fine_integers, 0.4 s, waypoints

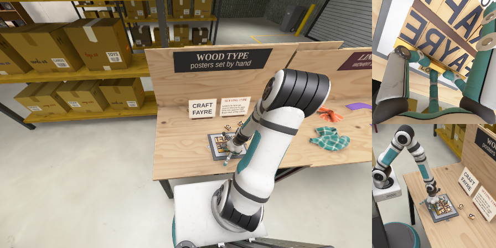R 402 -186 34, 12 -3 -99, -34 -94 -1, 23, tips 0 -25 133, 112 -36 130, 16 23 134, -3 4 131, -113 -36 129. Base. Camera 18 177 835, 64 -7 -77, -11 -99 0
40188,-18642,3373,30764,-5416,1879,2274,0,-2544,13269,11169,-3609,12962,1565,2279,13361,-347,364,13089,-11275,-3620,12933,0,0,0

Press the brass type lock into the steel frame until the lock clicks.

40072,-18717,2597,30901,-5442,1842,809,0,-1497,12548,11198,-3613,12938,886,1061,12568,127,-38,12589,-11312,-3623,12955,-3,-1,1
